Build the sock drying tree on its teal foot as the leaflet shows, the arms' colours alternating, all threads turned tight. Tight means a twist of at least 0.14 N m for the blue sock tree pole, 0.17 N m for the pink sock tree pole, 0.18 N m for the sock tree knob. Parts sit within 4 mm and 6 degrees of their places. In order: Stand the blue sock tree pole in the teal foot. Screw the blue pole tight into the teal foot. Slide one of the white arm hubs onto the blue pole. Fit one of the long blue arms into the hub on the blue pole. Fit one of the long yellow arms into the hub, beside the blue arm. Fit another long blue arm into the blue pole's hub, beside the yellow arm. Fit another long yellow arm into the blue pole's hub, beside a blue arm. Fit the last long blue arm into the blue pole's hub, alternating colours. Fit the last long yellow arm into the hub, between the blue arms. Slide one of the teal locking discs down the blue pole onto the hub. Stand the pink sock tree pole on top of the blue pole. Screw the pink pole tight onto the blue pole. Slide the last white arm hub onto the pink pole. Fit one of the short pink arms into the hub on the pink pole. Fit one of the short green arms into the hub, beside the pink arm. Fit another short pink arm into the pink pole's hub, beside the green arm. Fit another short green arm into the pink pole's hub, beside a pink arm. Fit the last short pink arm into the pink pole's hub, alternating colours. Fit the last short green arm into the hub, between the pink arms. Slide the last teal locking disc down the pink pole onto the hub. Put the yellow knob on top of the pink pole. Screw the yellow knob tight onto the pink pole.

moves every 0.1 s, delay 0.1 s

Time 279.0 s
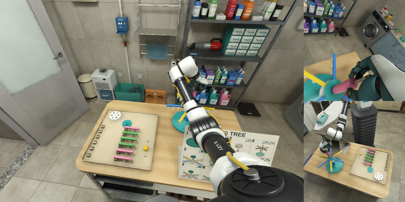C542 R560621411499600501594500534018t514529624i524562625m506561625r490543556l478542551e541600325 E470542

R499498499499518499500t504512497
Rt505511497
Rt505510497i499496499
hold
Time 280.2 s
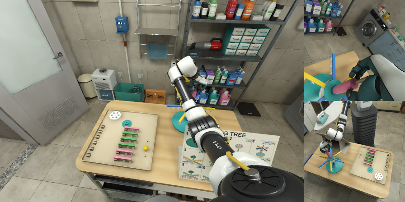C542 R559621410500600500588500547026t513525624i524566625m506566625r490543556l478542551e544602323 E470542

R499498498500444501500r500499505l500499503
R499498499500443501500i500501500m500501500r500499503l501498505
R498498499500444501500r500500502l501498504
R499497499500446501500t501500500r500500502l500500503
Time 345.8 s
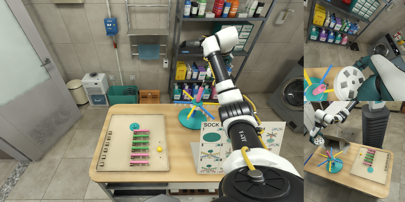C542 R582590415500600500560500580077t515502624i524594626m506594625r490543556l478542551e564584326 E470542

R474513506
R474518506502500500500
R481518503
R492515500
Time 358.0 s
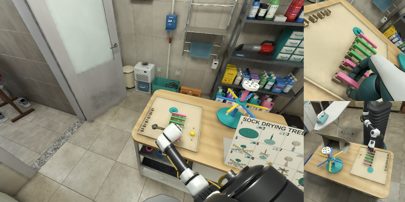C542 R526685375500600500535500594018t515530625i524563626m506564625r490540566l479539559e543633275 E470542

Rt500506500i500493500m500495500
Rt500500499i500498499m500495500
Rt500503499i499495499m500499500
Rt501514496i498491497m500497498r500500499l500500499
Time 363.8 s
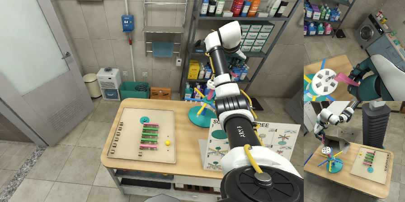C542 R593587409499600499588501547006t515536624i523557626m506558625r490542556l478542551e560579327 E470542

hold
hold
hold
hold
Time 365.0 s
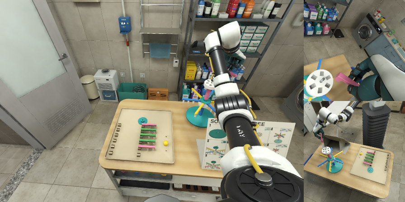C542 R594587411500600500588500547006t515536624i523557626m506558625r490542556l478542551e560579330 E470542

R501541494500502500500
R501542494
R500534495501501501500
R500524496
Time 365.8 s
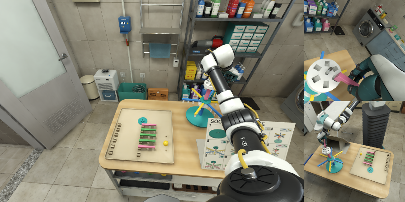C542 R594607409499600501589501545006t515536624i523557626m506558625r490542556l478542551e568589322 E470542

R499500499499500500500
R499502500t504524490m499488493r500501500
R499503500499500499500
R499502500
R499503499
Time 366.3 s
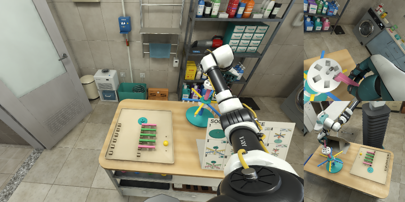C542 R594609409500600499589501545006t515536624i523557626m505557624r490543556l478542551e566589322 E470542

R499503499
R499502499
hold
hold
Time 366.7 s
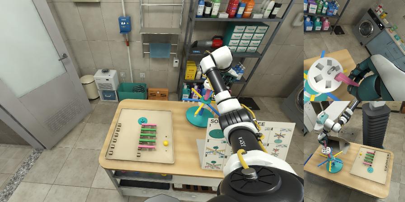C542 R594610410500600499589501545006t515536624i523557626m505557624r490543556l478542551e566590322 E470542

hold
hold
hold
hold
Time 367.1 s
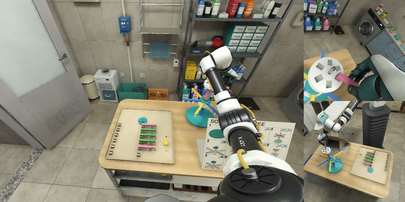C542 R594610410500600499589501545006t515536624i523557626m505557624r490543556l478542551e566590322 E470542

R501497497
hold
hold
hold
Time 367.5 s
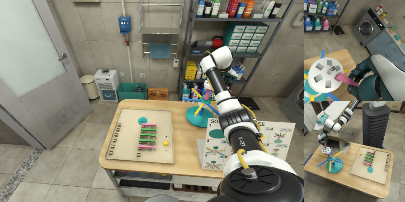C542 R594610409500600499589501545006t515536624i523557626m505557624r490543556l478542551e566590322 E470542

R500502498
R499505498t503525490i497484494m500489495
R499507497
R499505497
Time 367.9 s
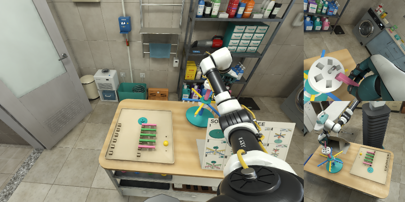C542 R594612410500600499589501545006t515536624i523557626m505557625r490543556l478542551e566590322 E470542

R500502498
hold
hold
hold
Rt502513496i499492497m500494497
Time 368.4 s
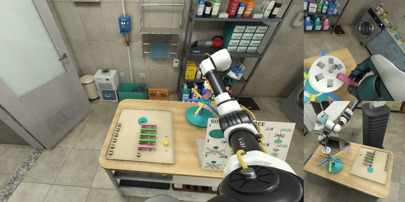C542 R594613410500600499589501545006t514536624i523557626m505557625r490543556l478542551e566591321 E470542

Rt499500500i500499500m500499500
Rt500498500i500502500m500502500
Rt500497500i500504500m500504500
Rt500494499i500511500m500508499r500499502l500499501
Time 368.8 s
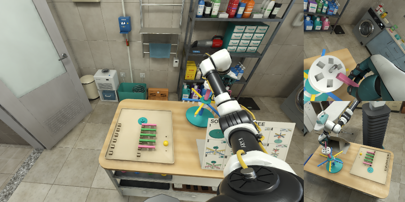C542 R594613410500600499590501545010t514533625i524558627m505559625r490543556l478542551e566591321 E470542

Rt501495499i500507499m501506500r500500504l501497503
Rt501498500i500503499m501502500r500499504l500499503
Ri500499499r500497504l500500504
R499495498r500498504l501499505
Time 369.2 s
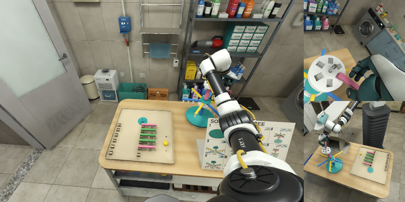C542 R594613409500600499589501545022t515529624i524566626m506565625r490542560l478540553e566591321 E470542

R499490498i500499500r500498503l500500503
R499479498r500500502l500500502
R498465498500499500500r500500502l500500502
R489470494500497500500l501499502
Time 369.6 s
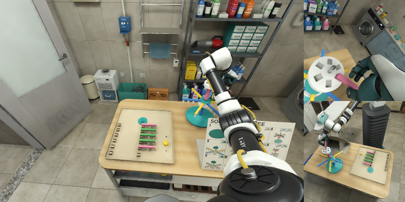C542 R594610409500600499589501545020t515529624i524565626m506564625r490539564l478540558e566590322 E470542

R475493486500492500500
R463520480500488500500r500501501
R459532478500487500500
R458536478500487501500
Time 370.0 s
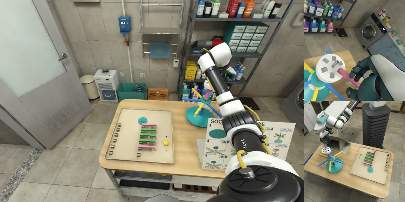C542 R585608405500600499584500555020t515529624i524565626m506564625r490540566l479539560e572594316 E470542

R457537478500487501500
R457538478500487501500
R457538479500487501500
R457538479500487501500
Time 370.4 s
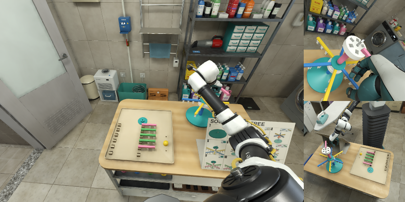C542 R568623397500600500573500568020t515529624i524565626m506564625r490540566l479539560e574603306 E470542

R457537479500487500500
R458538479500486500500
R458537479500486500500
R458537480500487500500
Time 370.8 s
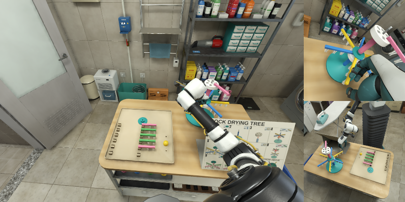C542 R554636391500600500562500578020t515529624i524565626m506564625r490540566l479539560e569612300 E470542

R458537480500487500500
R458538479500487500500
R458537479500487501500
R462533481500489501500
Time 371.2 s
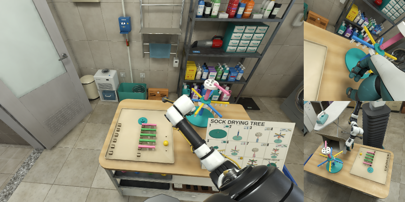C542 R536653382500600500545500589020t515529624i524565626m506564625r490540566l479539560e554627287 E470542

R469526485500491500500
R480517490500494500500
hold
hold
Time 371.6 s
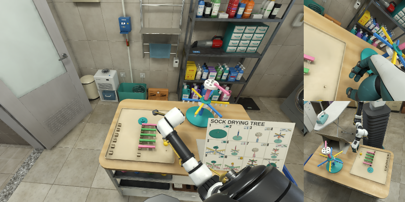C542 R526662378500600500536500593020t515529624i524565626m506564625r490540566l479539560e546631281 E470542

hold
R499499499
hold
B499501505
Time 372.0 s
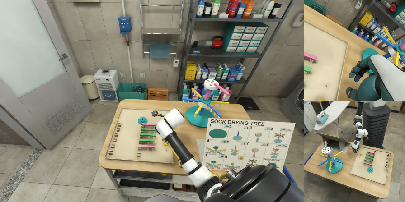C542 R526662377500600500535500594020t515529624i524565626m506564625r490540566l479539560e546631281 E470542

B495504518
B490508535
B486512551
B483514560
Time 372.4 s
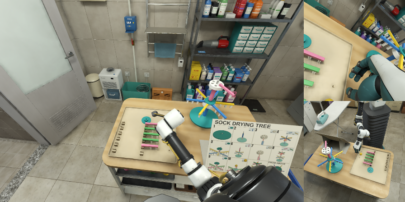C542 R525663377500600499535501594020t515529624i524565626m506564625r490540566l479539560e546631279 E470542

B482514561
B484513555
B489510542
B494505524
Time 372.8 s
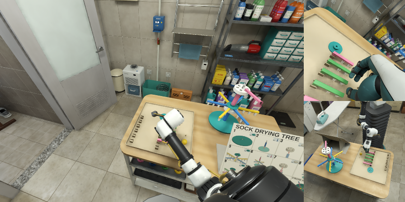C542 R526662378500600500535500594020t515529624i524565626m506564625r490540566l479539560e547631281 E470542

hold
hold
hold
hold
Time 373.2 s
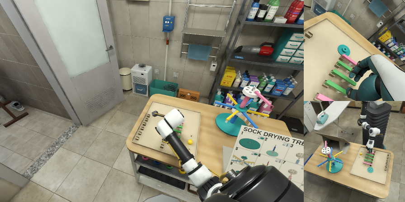C542 R526663378500600500535500594020t515529624i524565626m506564625r490540566l479539560e546631281 E470542

hold
hold
hold
hold
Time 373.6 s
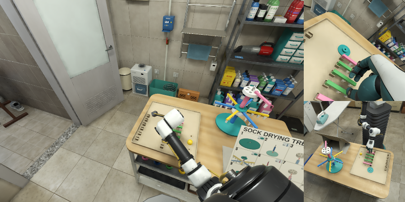C542 R526662377500600500535500594020t515529624i524565626m506564625r490540566l479539560e546631281 E470542

R499515501
R499529501
R499536500
R499529500
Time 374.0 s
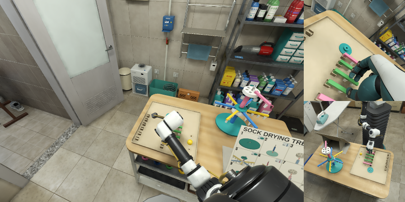C542 R526670378500600499535501594020t515529624i524565626m506564625r490540566l479539560e544631279 E470542

R499518499
hold
hold
hold
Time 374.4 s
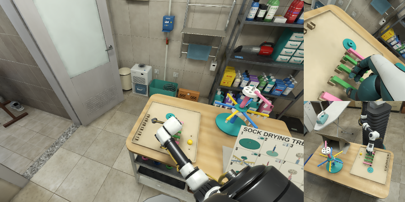C542 R526676378500600500535500594020t515529624i524565626m506564625r490540566l479539560e543632278 E470542

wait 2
R499499501
hold
R499499501
hold
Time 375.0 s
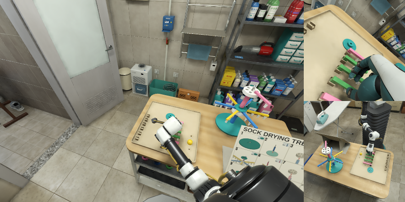C542 R526677378500600500535500594020t515529624i524565626m506564625r490540566l479539560e543632279 E470542

hold
R499509499
R499519499500499500500
R499522499
R499516499
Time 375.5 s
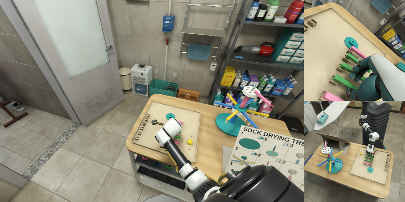C542 R526682378500600499534501594020t515529624i524565626m506564625r490540566l479539560e542632278 E470542

R499508499
R499503499
hold
hold
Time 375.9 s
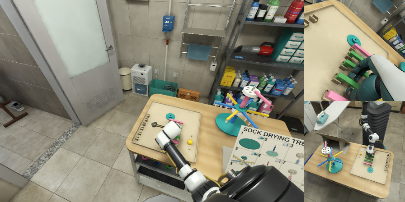C542 R525685378500600500534500594020t515529624i524565626m506564625r490540566l479539560e542632278 E470542

hold
Rt500505500i500494500m501496501
hold
Rt500505500i500494500m500495500
Rt500505500i500494500m500494500
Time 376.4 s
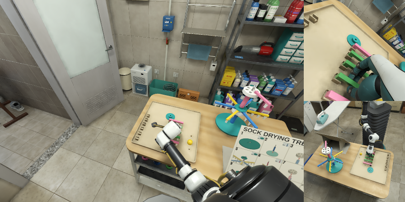C542 R525685378500600500534500594012t515533625i524560626m507561626r490540566l479539560e542632278 E470542

Rt500501500i500499500m500494500
Rt500505499i499496499m500498499
Rt501515495i498492497m499495496r500500498l500500498
Rt502525490i498488495m499491494r500500497
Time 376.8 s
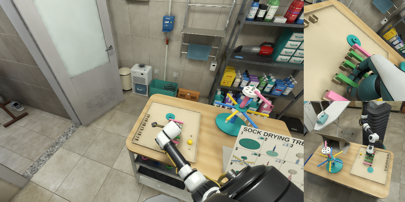C542 R525685378500600500534500594008t515535625i523557626m506558625r490540566l479539559e542632278 E470542

Rt503526488i498487494m499489494r500500497l501500497
Rt503525489r500500497
Rt503524490i497486495r500500497l501501497
Rm499488494r500500497
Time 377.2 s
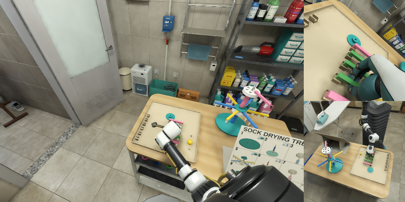C542 R525685378500600500534500594006t515536624i524557625m506558625r490540562l479539556e542632278 E470542

Rr500500497l500500498
Ri497486494r500501497l500500498
R500495499
R500490499r500501498l500501498
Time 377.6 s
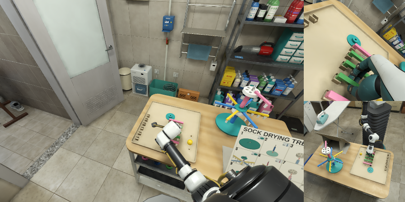C542 R525685378500600500534500594006t515536624i523557626m506557625r490541558l479540553e542632278 E470542

R500479500
R499464500
R500450501m500489495r499501499l500501499
R502442502
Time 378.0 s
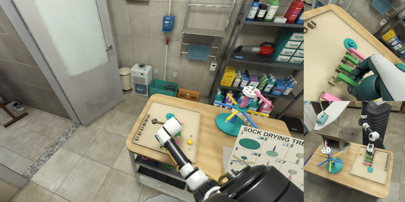C542 R525676378500600500534500594006t515536624i523557626m506557625r490541557l479541552e543632278 E470542

R506440506500499500500
R513442513500497500500
R520445520500496500500
R526450526500495499500
